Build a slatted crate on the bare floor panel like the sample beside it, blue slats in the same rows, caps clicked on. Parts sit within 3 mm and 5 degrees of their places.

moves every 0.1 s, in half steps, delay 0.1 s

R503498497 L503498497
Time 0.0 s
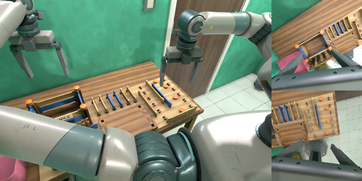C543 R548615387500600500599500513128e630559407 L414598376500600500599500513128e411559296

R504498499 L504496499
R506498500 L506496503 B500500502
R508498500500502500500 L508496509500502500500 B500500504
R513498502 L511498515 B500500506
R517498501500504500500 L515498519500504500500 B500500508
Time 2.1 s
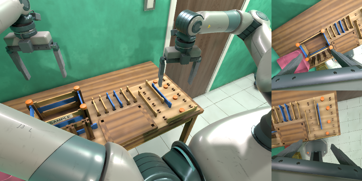C543 R546615386500600500599500515128e624561419 L413598373500600499599500514128e418543289

R552498512500512500500e554498499 L547498574501514499500e525482575 B500500524
R552500512500512500500 L547498574503512500500 B500500524
R551500510500512500500 L547498571503512500500 B500500524
R551500510500514500500 L545498570501512501500 B500500523
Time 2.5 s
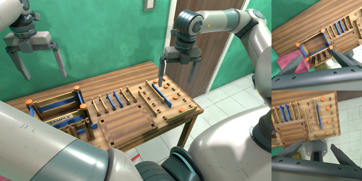C543 R546615386500600500599500515128e622561422 L413598373500600500599500515128e421539289

R548498510500512500500 L543498567500512500500 B500500522
R548498510500512500500 L541498565500512500500 B500500521
R545498510500512500500 L540496564500512500500 B500500521
R544498509500510500500 L537498558500512500500e522492562 B500500519
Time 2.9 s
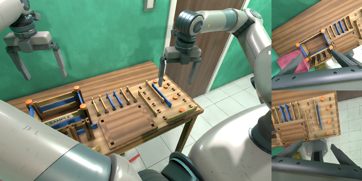C543 R547615386500600500599500515128e621561425 L413598373500600500599500515128e424538289

R539498507501510499500 L536496554501510501500 B500500518
R537498507500510500500 L535498549501508501500 B500500516
R532500505500508500500 L529498546501508501500 B500500515
R530500505500508500500 L527498541500508500500 B500500513
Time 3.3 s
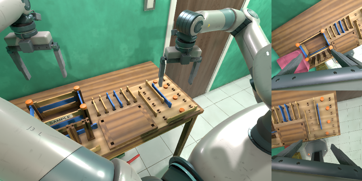C543 R547615386500600500599500514128e619561428 L413598374500600500599500514128e426537289

R525498507 L523498536 B500500511
R521498505500506500500 L520498530500506500500 B500500509
R520498504 L516498523 B500500507
R515498502 L513498518 B500500506
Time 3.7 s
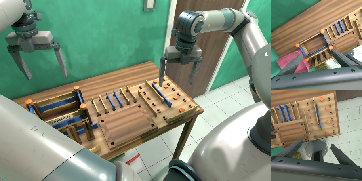C543 R547615386500600500599500514128e619562429 L413598374500600499599500514128e428537290

R511498500500502500500 L511498512501502499500
hold
hold
hold
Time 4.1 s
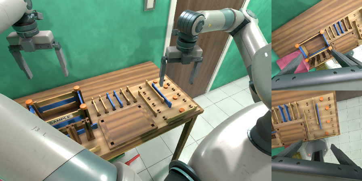C543 R548615386500600500599500514128e619562430 L414598375500600500599500514128e428537291

hold
R504498502 L502500496500500500460
R511498509 L500506489501498501460
R527498527 L497518473501494501460
R546498550500498500500 L493534452500490500460e473524457
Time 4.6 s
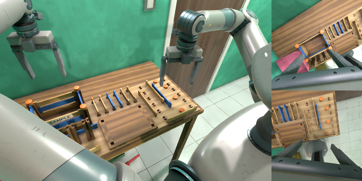C543 R548615387500600500599500514128e620562430 L414599375500600500599500514095e428537291

R569498575 L489554426500484500460e459542432
R588498595501496499500 L484570409500480500488
R601498609 L481582395500476500500
R606498614501496499500e634542480 L480586387500476500500e455570392
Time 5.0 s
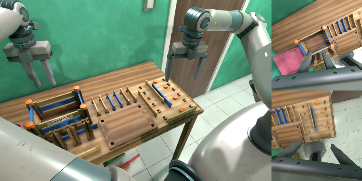C543 R557615397500600500599501515128e633567430 L412606366500600500598500521045e423542281

R607498619e633528467 L480588385500474500500e458576389
R607498619501496499500e626518460 L479588383500474500500e465576391
R607498619e615518459 L479588386500474500500
R607496619503496500500 L482586389499476499500e478580400
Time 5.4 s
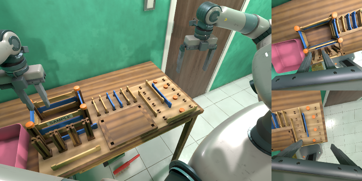C543 R573615414500600499599500517128e654572425 L408620349500600501594500534045e416552263

R607496619 L484578403499480499500e484578412
R609498620501496499500 L486566420499484499500e490564430
R607500619501496499500 L489546444500488500500
R604500616501496499500 L494528467
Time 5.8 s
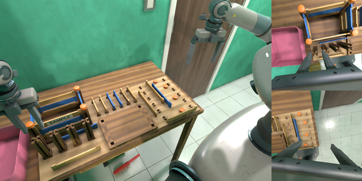C543 R590614432499600500598501518128e669576418 L405632333500600501590500545045e412564248

R594500604
R579502588
R553502560501498499500 L502500496
R533502535
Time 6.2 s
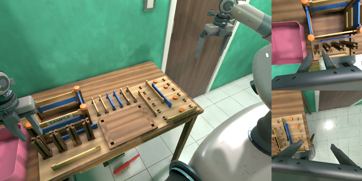C543 R605615449499600499598501520128e676579414 L404636329500600501588500547045e412567244

hold
hold
hold
hold
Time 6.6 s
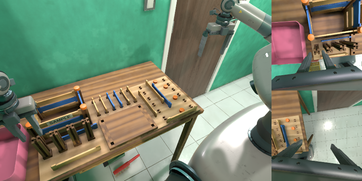C543 R609615453500600500598500521128e677580414 L404636329500600501588500547045e412567244

hold
hold
hold
R500496497 L502498496
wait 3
L501498499
hold
hold
L500510500
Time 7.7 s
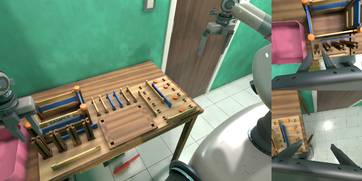C543 R609615453500600500598500521128e677580414 L404636329500600501588500547045e412567244

L500524500
L500554500
L501580499500502500500
L501600499
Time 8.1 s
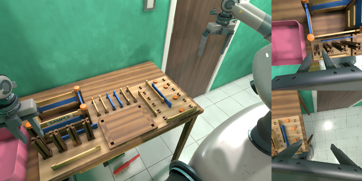C543 R609615453500600500598500521128e677580414 L404641329500600500588500547045e412568244

L500604497
L501588499e490544512
L501564499500500500500e493532510
L501538499
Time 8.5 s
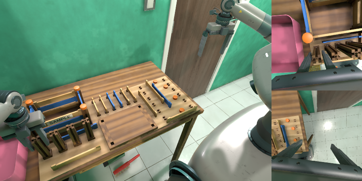C543 R609615453500600500598500521128e677580414 L404656329500600500588500547045e411574245

hold
hold
L501502499
hold
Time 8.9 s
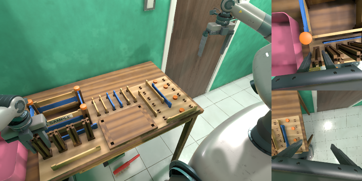C543 R609615453500600500598500521128e677580414 L404660329500600500588500547045e410576246

L500500497500500500460
L500498497500500500460
L500498497500500500471
hold
L501496499
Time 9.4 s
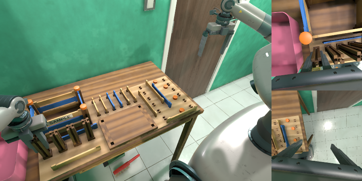C543 R609615453500600500598500521128e677580414 L404660329500600500588500547029e410577246

L501492499
L501476499
L501452499
L501422499
L501392499
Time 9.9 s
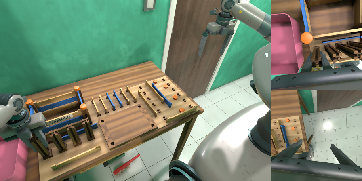C543 R609615453500600500598500521128e677580414 L404656329500600500588500547029e410576245

L508372500e508456500
L518360502e510448505
L535364506e511444512
L558376509
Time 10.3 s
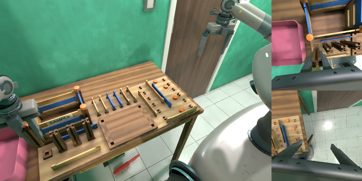C543 R609615453500600500598500521128e677580414 L405637330500600500588500547029e411571244

L582402514
L605432520
L624462522
L635486525e505462544
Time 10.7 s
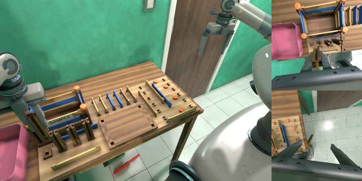C543 R609615453500600500598500521128e677580414 L418622332499600500588500547029e413563246

L638510525e504466548
L636532524e503472557
L632554522e502482567
L627570522500498497500
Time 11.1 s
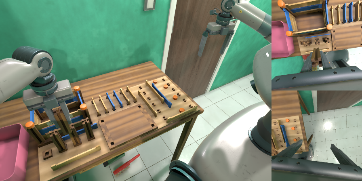C543 R609615453500600500598500521128e677580414 L439624336499600500588501547029e414558253

L621582522
L621588522
L618592522
L614592520e508508612
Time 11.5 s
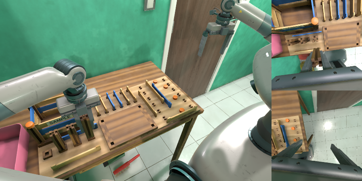C543 R609615453500600500598500521128e677580414 L457636339499600499588501548029e414556265

L603588517
L584578512
L559560508
L537540504
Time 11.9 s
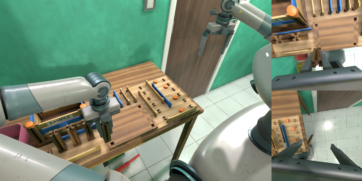C543 R609615454500600500598500521128e677580414 L473650342499600499588501548029e416558282

L517522501
hold
hold
hold
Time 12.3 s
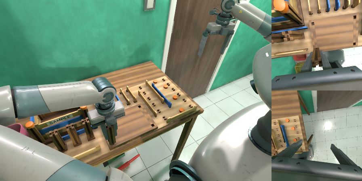C543 R609615454500600500598500521128e677580414 L476654342500600500588500547029e416560288

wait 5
L499500496
hold
hold
L500498497
hold
hold
L499500499
L500502500
L500506500
L500510500
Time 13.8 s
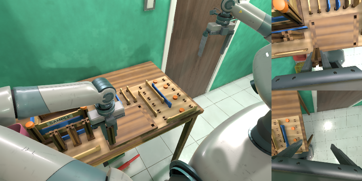C543 R609615454500600500598500521128e677580414 L476654342500600500588500547029e416560288

L499512499
L499514499
L500514497
L500516497
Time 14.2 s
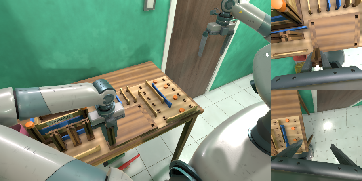C543 R609615454500600500598500521128e677580414 L476656343500600500588500547029e416561288

L500516497
L500514497
hold
hold
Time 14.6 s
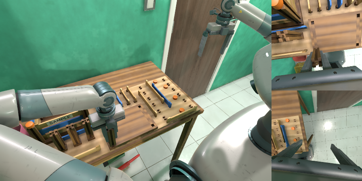C543 R609615454500600500598500521128e677580414 L476659342500600500588500547029e416563289

hold
L500502497500500500513
L500500497
L500496497
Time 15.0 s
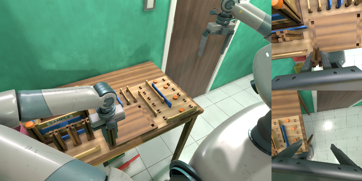C543 R609615453500600500598500521128e677580414 L476659342500600500588500548043e416563289

L500488497
L500464497
L500440497e509458483
L499406499e512442472
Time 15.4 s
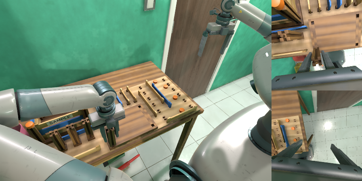C543 R609615454500600500598500521128e677580414 L476657342500600500588500547042e416562289

L497382500500500500503e514436465
L487376498e513440455
L470388497
L439420499500500500500
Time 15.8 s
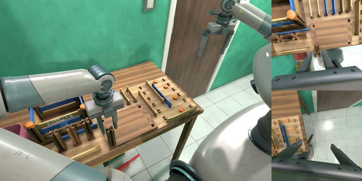C543 R609615454500600500598500521128e677580414 L475640343500600500588500547043e418553284

L409452499
L381482501
L364500500
L356512500e480542440
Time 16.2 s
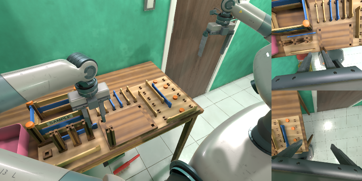C543 R609615454500600500598500521128e677580414 L461632344500600500588500547045e416553273

L358518500501498501500e485538448
L374518499
L397518497
L428514499
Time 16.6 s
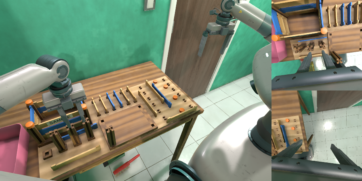C543 R609615453500600500598500521128e677580414 L440634344501600500588499548045e413559264

L458510498
hold
hold
hold
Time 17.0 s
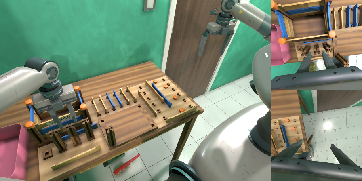C543 R609615453500600500598500521128e677580414 L433636345500600500588500548045e412562262

hold
L499510499
L499526499500502500500
L499556499
L499582499500504500500
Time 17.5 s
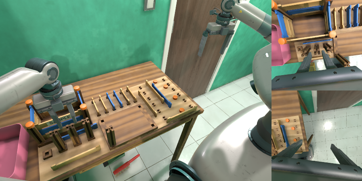C543 R609615453500600500598500521128e677580414 L433637345500600500588500548045e412562262

L499600499e491538519
L500604497
L501588499
L501566499
